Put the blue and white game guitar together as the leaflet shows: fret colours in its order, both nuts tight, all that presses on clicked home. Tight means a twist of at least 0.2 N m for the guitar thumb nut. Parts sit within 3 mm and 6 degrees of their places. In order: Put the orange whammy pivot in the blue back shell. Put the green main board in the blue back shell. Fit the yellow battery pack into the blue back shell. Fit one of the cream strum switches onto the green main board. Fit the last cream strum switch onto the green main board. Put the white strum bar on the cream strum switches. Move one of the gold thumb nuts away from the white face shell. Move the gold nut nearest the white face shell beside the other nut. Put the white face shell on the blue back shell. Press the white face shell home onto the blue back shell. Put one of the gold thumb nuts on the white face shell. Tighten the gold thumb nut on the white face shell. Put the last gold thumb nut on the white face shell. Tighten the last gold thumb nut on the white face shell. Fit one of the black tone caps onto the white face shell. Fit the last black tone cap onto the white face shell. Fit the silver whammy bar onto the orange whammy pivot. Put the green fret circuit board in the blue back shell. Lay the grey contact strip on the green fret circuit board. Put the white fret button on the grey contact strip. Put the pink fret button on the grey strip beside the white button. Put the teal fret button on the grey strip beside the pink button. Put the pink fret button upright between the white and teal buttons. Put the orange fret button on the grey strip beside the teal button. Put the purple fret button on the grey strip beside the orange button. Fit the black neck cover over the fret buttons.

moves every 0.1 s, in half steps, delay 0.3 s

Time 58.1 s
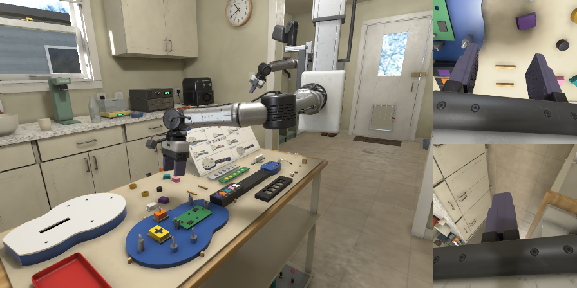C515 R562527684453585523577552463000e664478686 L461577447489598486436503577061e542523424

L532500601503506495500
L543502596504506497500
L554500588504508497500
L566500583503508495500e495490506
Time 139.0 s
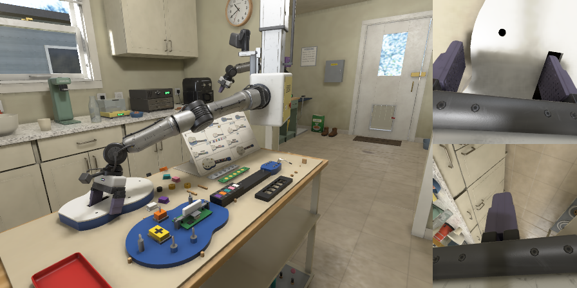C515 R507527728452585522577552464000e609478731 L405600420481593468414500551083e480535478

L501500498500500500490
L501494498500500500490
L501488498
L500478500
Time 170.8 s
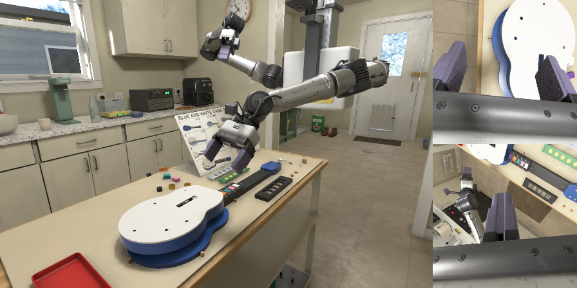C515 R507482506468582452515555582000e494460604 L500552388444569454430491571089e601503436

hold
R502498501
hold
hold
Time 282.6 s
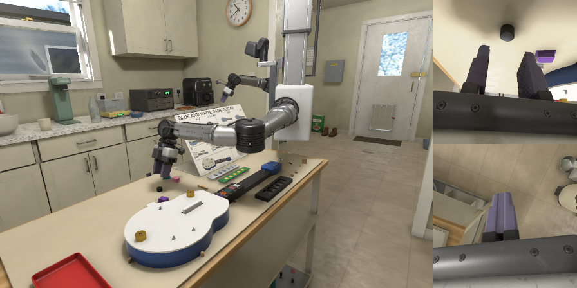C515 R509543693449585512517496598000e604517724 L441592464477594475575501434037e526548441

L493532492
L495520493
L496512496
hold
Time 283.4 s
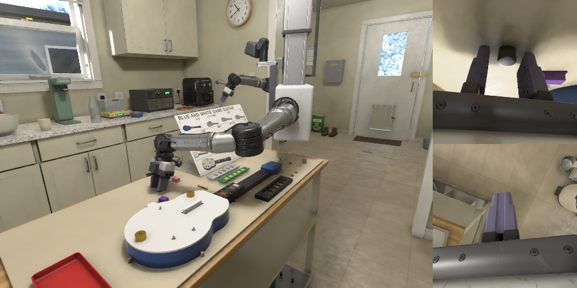C515 R509543693449585512517496598000e604517724 L439603461478594475575500434037e524550443

hold
hold
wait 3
L500498500
L500488500
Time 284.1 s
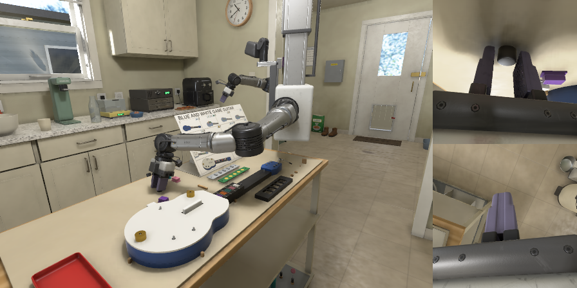C515 R509543693449585512517496598000e604517724 L439603461478594475575500434021e524550443

L501474498500498500500
L501450494500496500500
L502428483500492500500
L505422460500490500500
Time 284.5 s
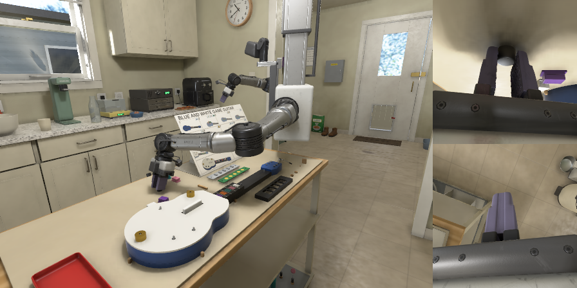C515 R509543693449585512517496598000e604517724 L439601461478594475575500434020e524550443

L507432432500490500500
L512458410501490498500
L513482399500490500500
L513498395500490500500
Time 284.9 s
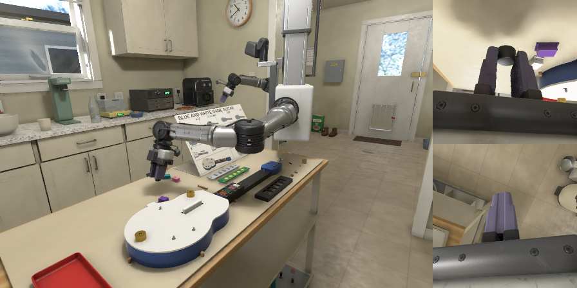C515 R509543693449585512517496598000e604518724 L440585453479594474580501440020e527546440

L514502393500490500500
L518502395500490500500
L522502395498490499500
L530504396497488501500
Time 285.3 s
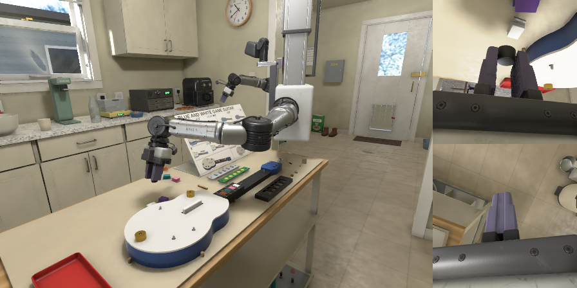C515 R509543693449585512517496598000e604518724 L442583433482595473583500445020e532544437

L537504400499488502500
L544502404500490500500
L551502405500490500500
L554502406497490501500
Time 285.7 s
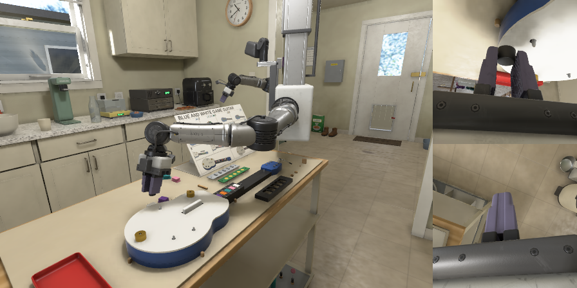C515 R509543693449585512517496598000e604518724 L448584410484594471588500452020e536543435

L555502409498490499500
L554504411500490500500
L549502417500490500500
L535500439
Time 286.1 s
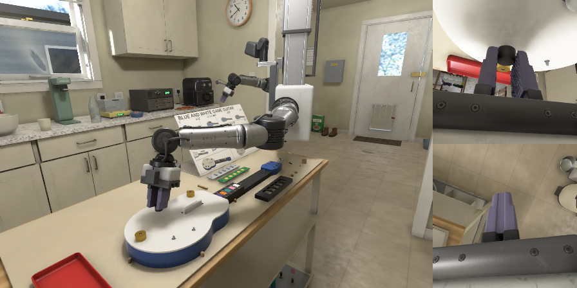C515 R509543693449585512517496598000e604518724 L459584389486594470591500459020e541542433

L520502465498496499500
L510502485
hold
hold
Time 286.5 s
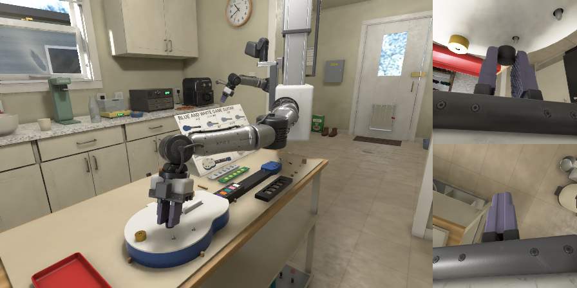C515 R509543693449585512517496598000e604518724 L468585373488594469593500465020e541542433

hold
L500510500
L502520501
L502522501
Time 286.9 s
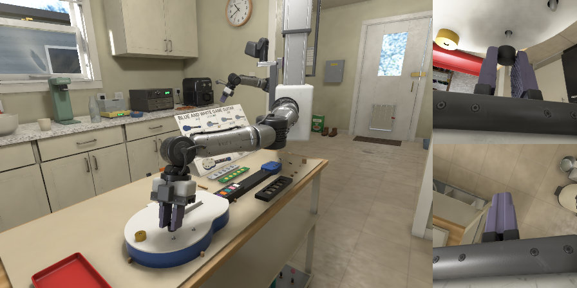C515 R509543693449585512517496598000e604517724 L469585372488594469594500465020e541542433

L503518499499500502500
L500512500
L500508500
hold
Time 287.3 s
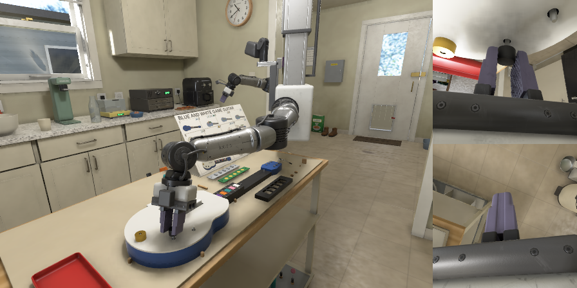C515 R509543693449585512517496598000e604517724 L469589372488594468594500465020e542542433

L500502500
hold
hold
hold
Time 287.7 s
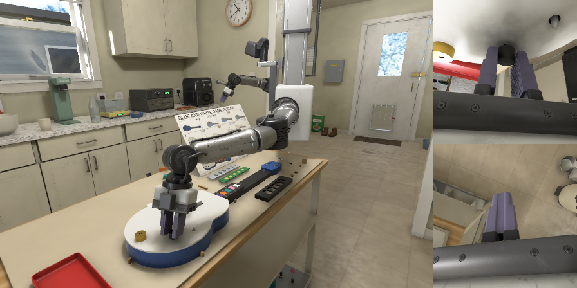C515 R509543693449585512517496598000e604517724 L469590372488594468594500465020e542543433

L500504500
L500508500
L499510502
L499512502501500498500
L499516502
L499518502
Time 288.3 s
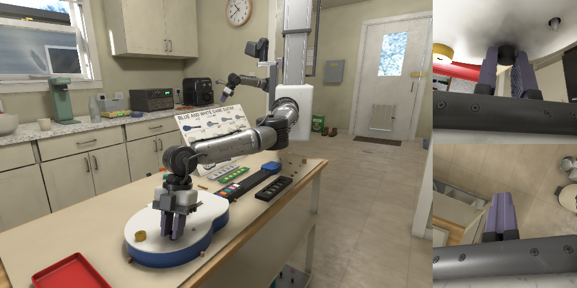C515 R509543693449585512517496598000e604517724 L469591372488594468594501465020e542543433

L499516502500500500500
hold
L499508502
L499502502
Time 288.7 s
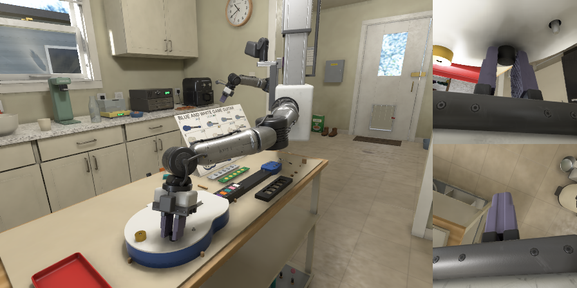C515 R509543693449585512517496598000e604517724 L469592372488594469594500465020e542543433

L499500502
hold
hold
L499500502500500500518
hold
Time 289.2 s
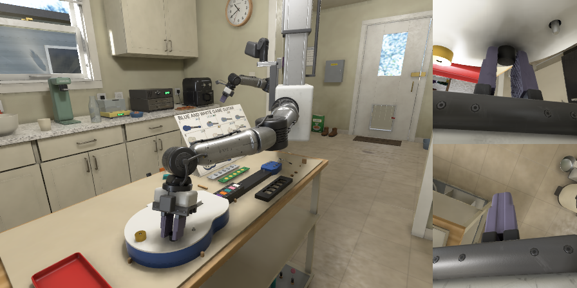C515 R509543693449585512517496598000e604518724 L469592372488594468594500465020e542543433

hold
hold
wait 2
L501498498
L501490498
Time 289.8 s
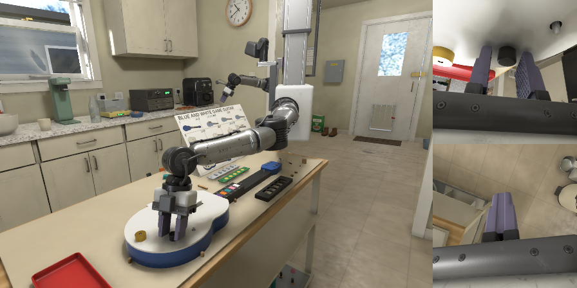C515 R509543693449585512517496598000e604517724 L469592372488594469594500465038e542543433

L499478502500498500500
L497454510503492499500
L491438522505486498500
L479448550508482497500
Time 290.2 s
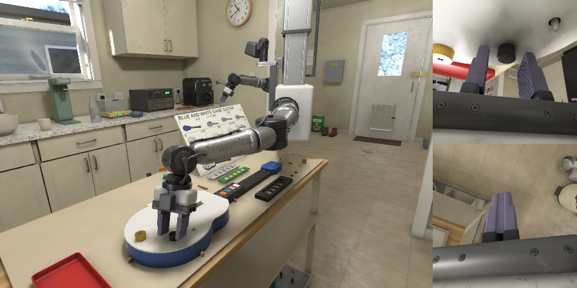C515 R509543693449585512517496598000e604517724 L469588373489594469594500466038e542543433

L469466579508480497500
L465488592506478496500
L465504596507476495500
L462512597507478495500
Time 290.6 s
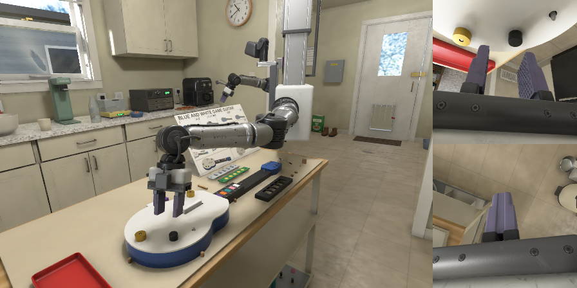C515 R509543693449585512517496598000e604517724 L464578385494596473598500480038e540541433

L462514597507478495500
L462514597507476495500
L463512596505476494500
L462512597504478496500
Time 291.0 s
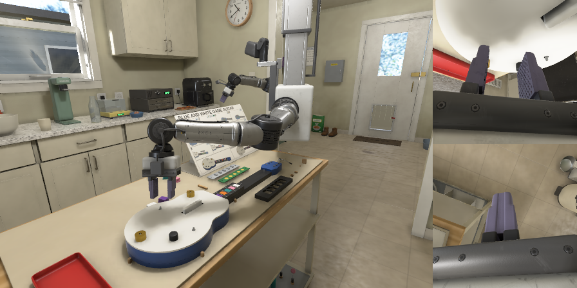C515 R509543693449585512517496598000e604517724 L457580404501597476600497495038e535544436

L463512596504478496500e458506526
L463512596505478494500e450508533
L463510596505478494500e450514537
L462514597504478493500e447516543
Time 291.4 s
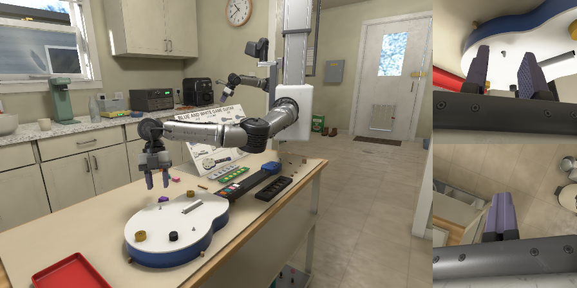C515 R509543693449585512517496598000e604518724 L449582425509598480599494512038e526546441

L465514596504476493500
L465510592503478495500
L467508582503480495500
L476508562501486494500
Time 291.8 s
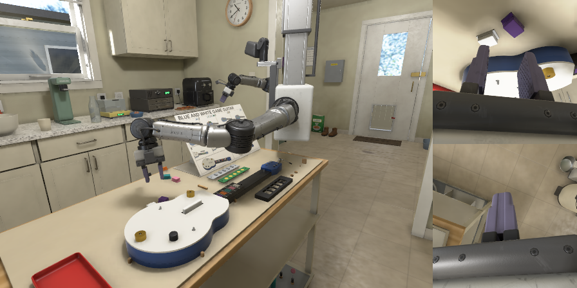C515 R509543693449585512517496598000e604518724 L441585446517598486595488529038e514549450

L486506537500492496500
L495502515500496500500
hold
L500500500
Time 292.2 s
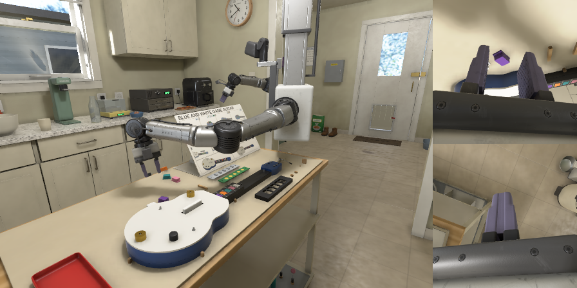C515 R509543693449585512517496598000e604517724 L435587460522597488590484540038e506551459

hold
hold
hold
R502500501 B500500495
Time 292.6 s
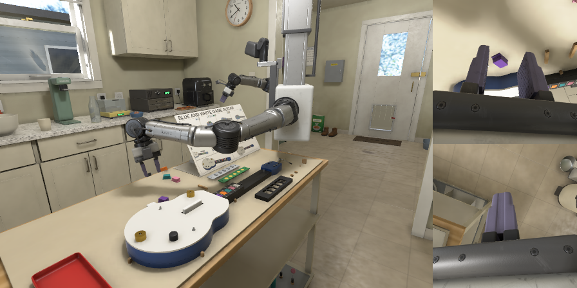C515 R509543693449585512517496598000e604517724 L435587461522597489590485540038e506551459

B500500481
B500500463
B500500451
L501502503 B500500450
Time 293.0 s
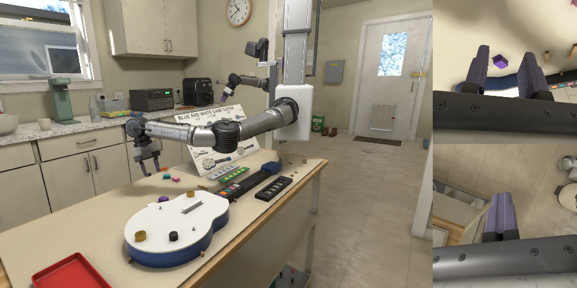C515 R512543695450585513519496598000e608518724 L433586464521597488591485538038e504551461

B500500460
B500500478
hold
hold
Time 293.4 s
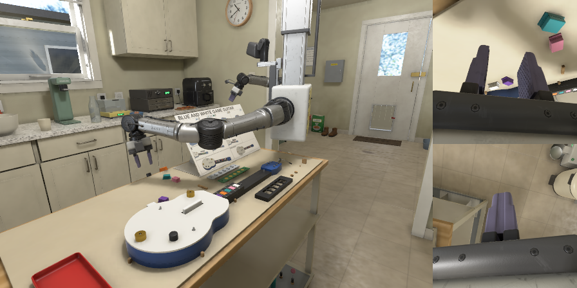C515 R531543707452585521533496594000e629518721 L419587491519597485596484524038e489551476

hold
hold
hold
hold
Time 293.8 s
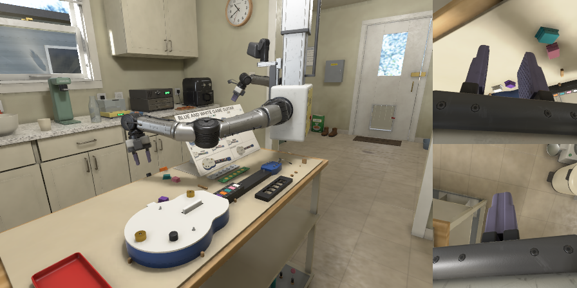C515 R531543707452585521534496594000e630518721 L418587491519597485596485524038e488551477

hold
hold
Le500482496
Le501474494
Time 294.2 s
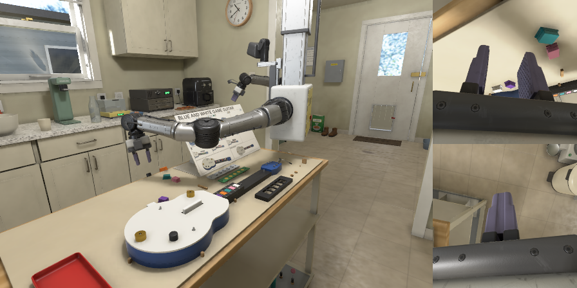C515 R531543707452585521534496594000e630518721 L418587491519597485596485524038e488551477

Le504474493
Le503476495
Le499474497
Le498476499
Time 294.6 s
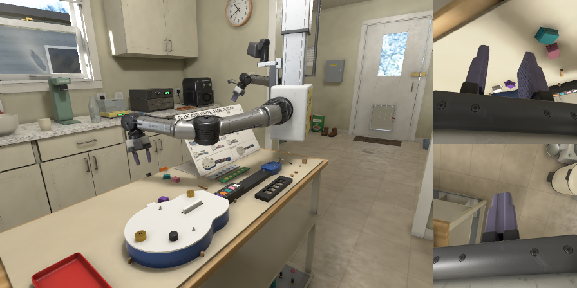C515 R531543707452585521534496594000e630518721 L418587491519597485596485524038e488547476

Le498480499
hold
hold
hold
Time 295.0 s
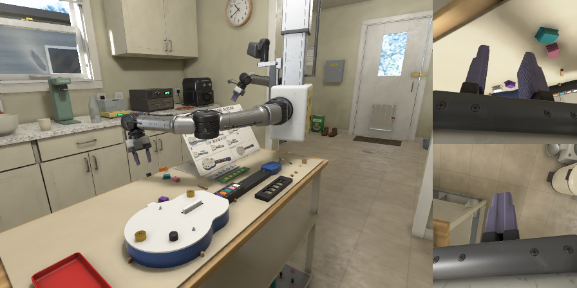C515 R531543707452585521534496594000e630518721 L418587491519597485596485524038e488542476

L496506521501496498500
L492512543500490496500
L488518563498486495500
L486522571498484495500
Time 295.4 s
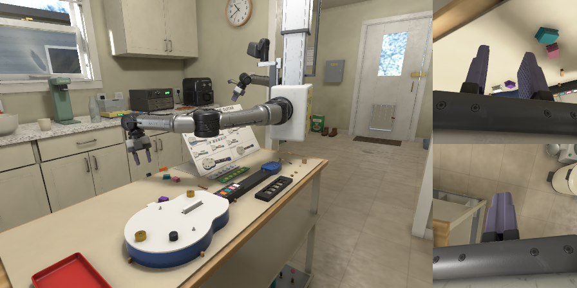C515 R531543707452585521534496594000e630518721 L418587492520597486595484525038e488542477

L490518555500488496500
L494510533500492496500
L498504513
hold
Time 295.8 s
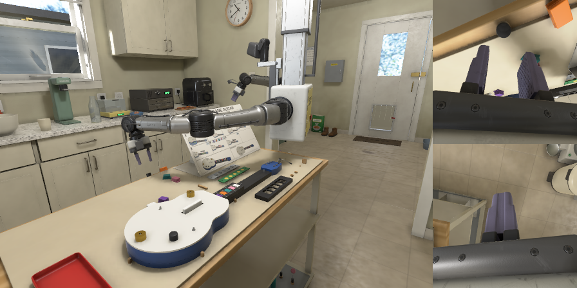C515 R531543707452585521534496594000e630518721 L416591506525596487592480535038e482545488

L500500500
hold
L500502500
L500510496
L503522490501498503500e504502488
L508538484
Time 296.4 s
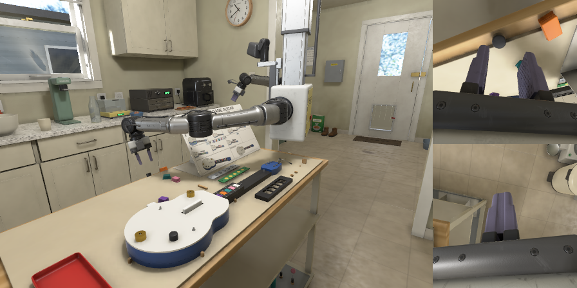C515 R531543707452585521534496594000e630518721 L415592508527596488591480536038e481545489

L510548480503498504500
L509546487503498504500
L508536493
L506524496
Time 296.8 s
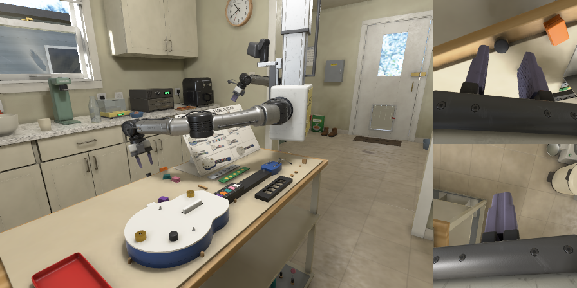C515 R531543707452585521534496594000e630518721 L417600505525596489591481537038e483547486

L503512499
L500506500
L500502500
hold
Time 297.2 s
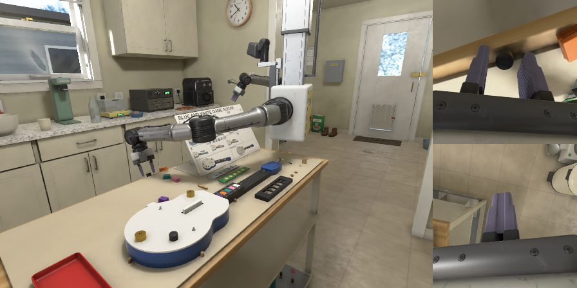C515 R531543707452585521534496594000e630518721 L418605504524596489591481538038e484550484

hold
L500500500500500500462
hold
hold
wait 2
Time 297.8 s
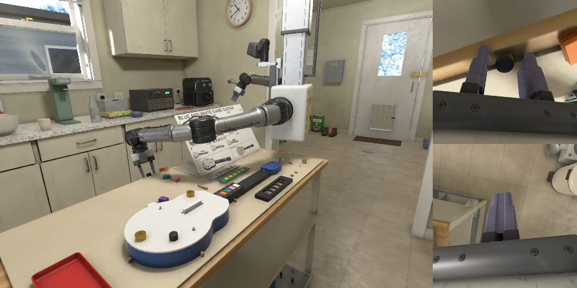C515 R531543707452585521534496594000e630518721 L418605504524596489591481538038e484550484

hold
hold
hold
L500498500
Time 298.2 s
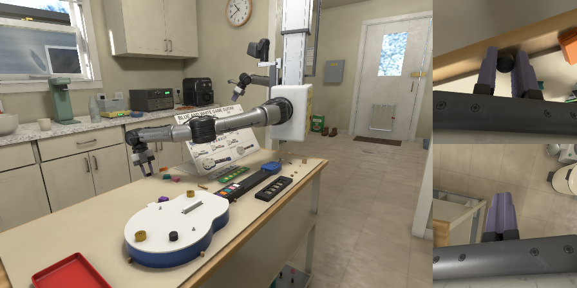C515 R531543707452585521534496594000e630518721 L418606504524596489591481538021e484550484

L500490500
L499480497499498502500
L494462490503494508500
L490448479507490513500
L482444455510484516500
L475450434511480519500
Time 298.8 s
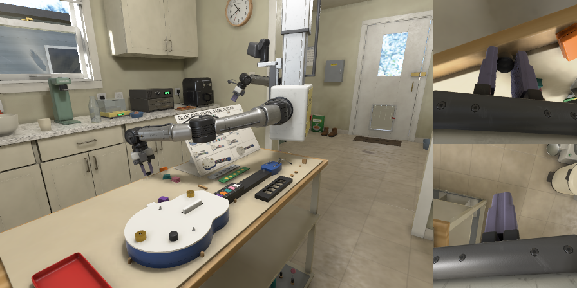C515 R531543707452585521534496594000e630518721 L418601503522597490591484539021e485548482

L469460419512480522500
L468470417512482522500e516482472
L467474414512480520500
L466474416512480520500
